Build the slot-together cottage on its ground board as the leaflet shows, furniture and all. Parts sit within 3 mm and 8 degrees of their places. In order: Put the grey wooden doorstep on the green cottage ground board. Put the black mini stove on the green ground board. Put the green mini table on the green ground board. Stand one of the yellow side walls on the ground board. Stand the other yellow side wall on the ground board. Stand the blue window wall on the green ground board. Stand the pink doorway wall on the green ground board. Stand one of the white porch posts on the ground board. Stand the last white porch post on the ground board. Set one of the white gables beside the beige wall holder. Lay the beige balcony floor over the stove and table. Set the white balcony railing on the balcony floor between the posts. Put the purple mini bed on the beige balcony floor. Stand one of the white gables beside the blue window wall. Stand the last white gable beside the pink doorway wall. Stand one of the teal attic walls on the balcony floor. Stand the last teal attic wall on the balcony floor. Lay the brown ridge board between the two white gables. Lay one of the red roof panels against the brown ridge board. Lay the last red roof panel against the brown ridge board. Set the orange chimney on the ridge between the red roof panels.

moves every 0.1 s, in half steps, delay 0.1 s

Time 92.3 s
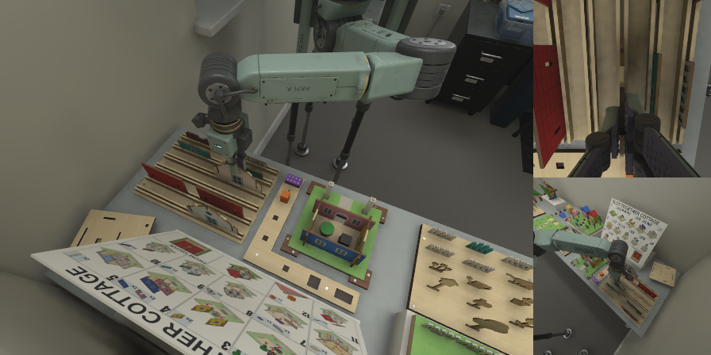C556 R478628348500600500543500590003e568570362

R500512500
R500512500
hold
hold
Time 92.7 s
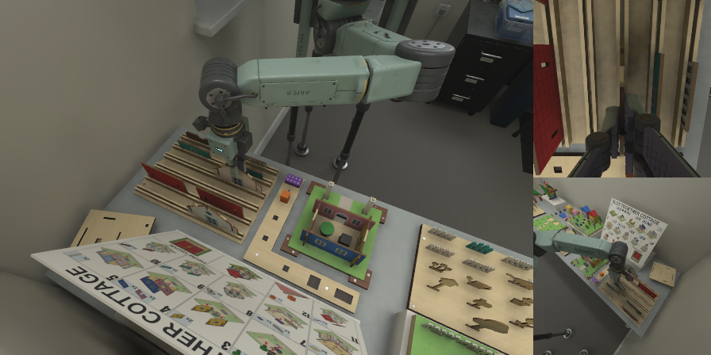C556 R478629348500600500543499590003e568571361

R498504501498502501540
R498504501498502501540
R500504500500500500540
R500500500500498500540
R500498500500500500540
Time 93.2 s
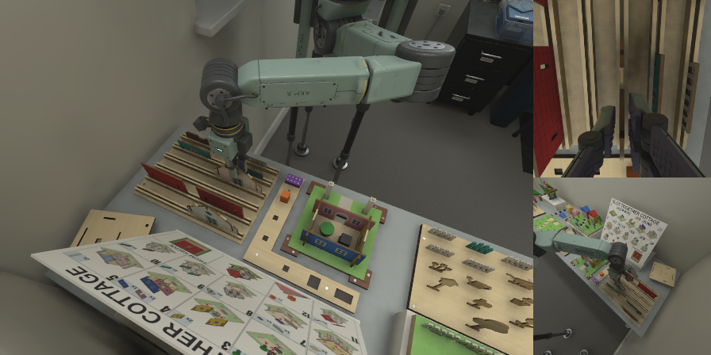C556 R478630348500600500544500590021e568571361

R500498500500500500540
R500500500500500500540
R500500500500500500537
hold
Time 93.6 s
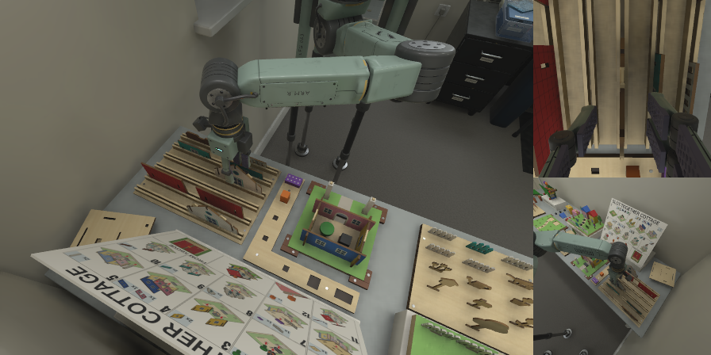C556 R478630348500600500544500590057e568571361

hold
hold
hold
R500490500
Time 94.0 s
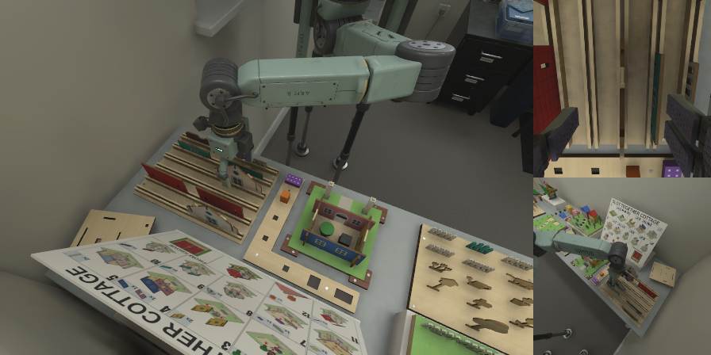C556 R478630348500600500544500590080e568571361

R500474500
R500458500
R500448500
R489452493494500505500
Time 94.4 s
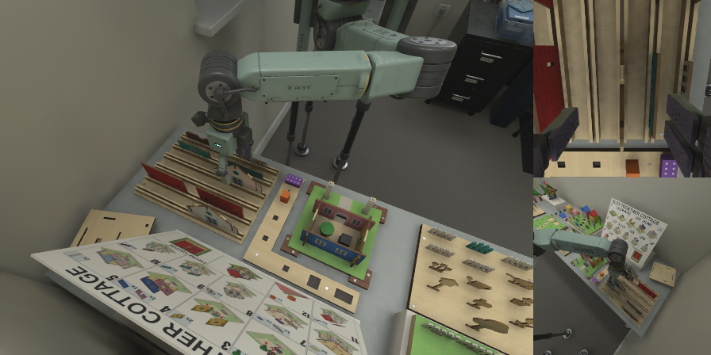C556 R478624348500600500544500590080e568567362

R472468484484500515500
R446482472478498523500
R422492461473498527500
R402498453472498528500
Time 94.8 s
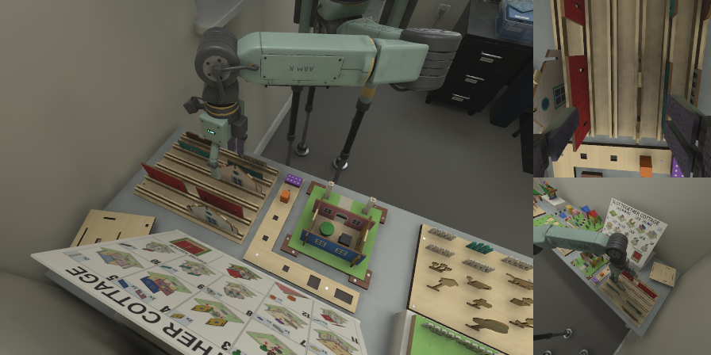C556 R470617344488599488542516589080e566566363

R396502451472498528500
R391506452472498528500
R392510454470500530500
R395516459470500530500
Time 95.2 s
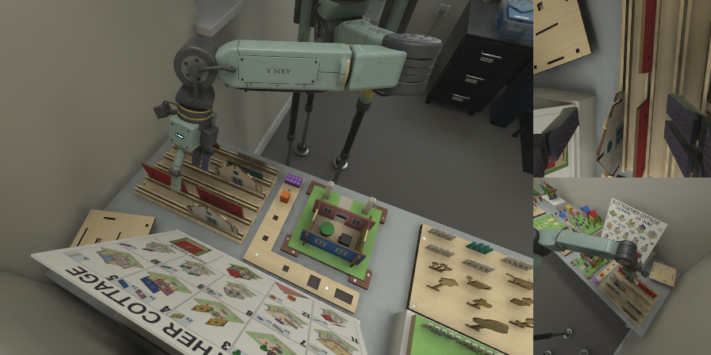C556 R449618334470590469535540584080e556568360

R394526462470498530500
R399538471470498530500
R401550480470498530500
R407554488470498530500
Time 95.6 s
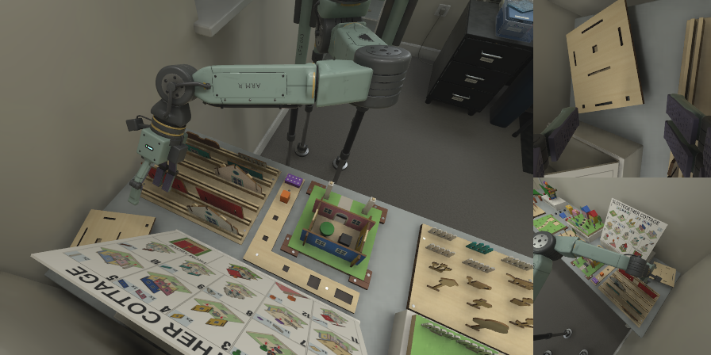C556 R428624327454574451524563574080e545575358

R416554489472498528500
R433544488476500525500
R459530487483500517500
R478516489489500509500
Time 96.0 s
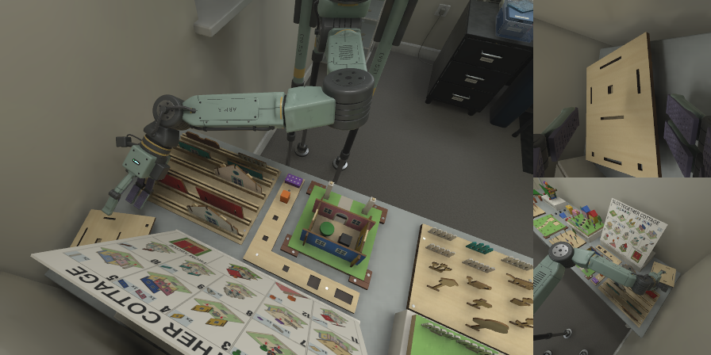C556 R412633324443555439511578561080e536587357

R491508495494500505500
hold
hold
hold
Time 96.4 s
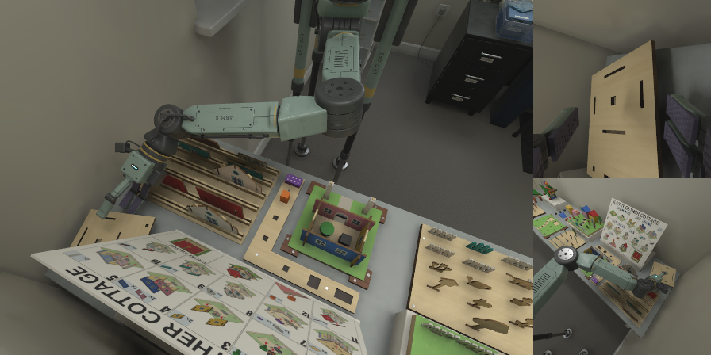C556 R410635323441551437508581558080e535589357

R491510489
R481518480501500502500
R479520478
R483516483
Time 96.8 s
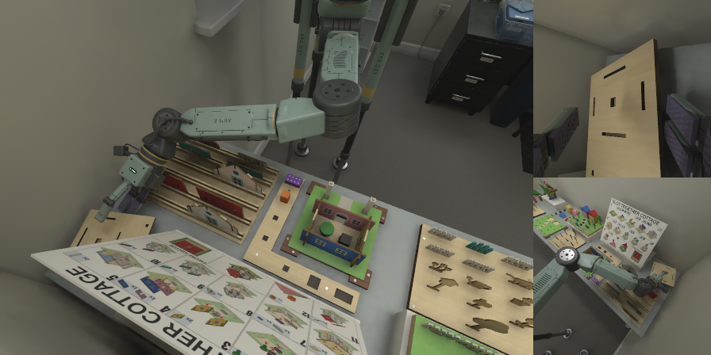C556 R407637320441551437508581559080e532591357

R491506489
R496502495
hold
hold
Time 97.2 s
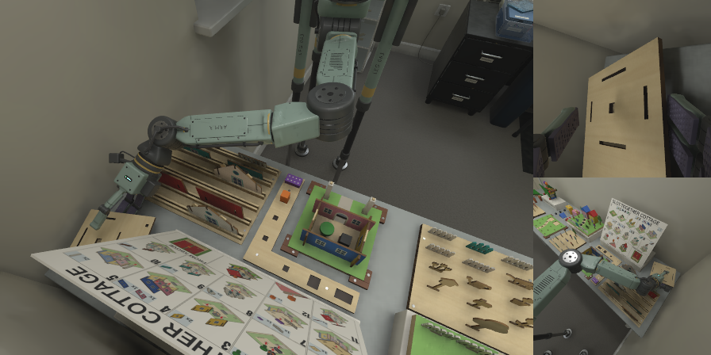C556 R406639318441551437508581558080e531592357

hold
R500498500500500500460
R501496502500500500460
R501498502499500498460
R503500500500500500460
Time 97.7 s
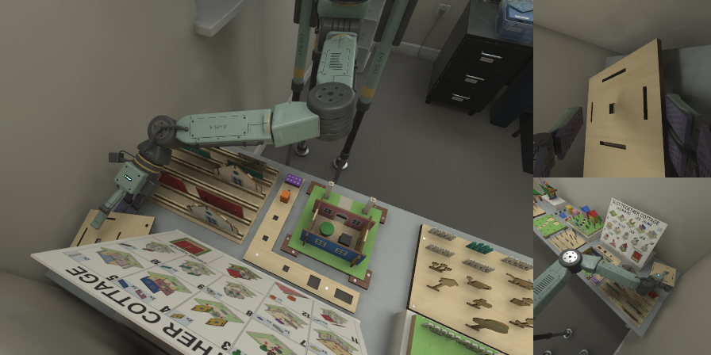C556 R406638319441551437508581558065e531592357

R502504499500500500460
R500504500500500500460
R500506500500500500460
R500506500500500500461
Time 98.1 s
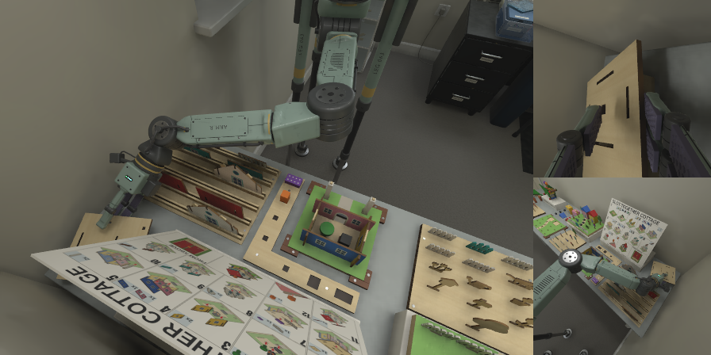C556 R406639319441551437508581558030e531592357

R500506497
hold
R499492496496500501500
R498480494490500500500
